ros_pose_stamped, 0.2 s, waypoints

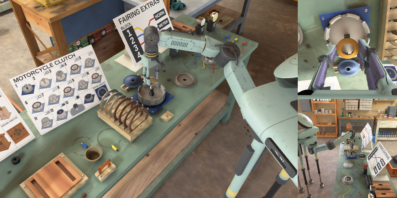R 676 330 968, -1 0 -100, -35 94 1, 47. Base. Camera -263 643 1837, 66 -21 -72, -31 -95 -1
pose: {position: {x: 0.6762, y: 0.3304, z: 0.9683}, orientation: {x: 0.178, y: -0.984, z: -0.002, w: 0.005}}
gripper: {position: 0.0469}
base: {forward: 0.0000, left: 0.0000, turn_left: 0.000}

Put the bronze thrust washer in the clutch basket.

pose: {position: {x: 0.6762, y: 0.3304, z: 0.9183}, orientation: {x: 0.178, y: -0.984, z: 0.002, w: 0.000}}
gripper: {position: 0.0414}
base: {forward: 0.0004, left: 0.0008, turn_left: 0.000}
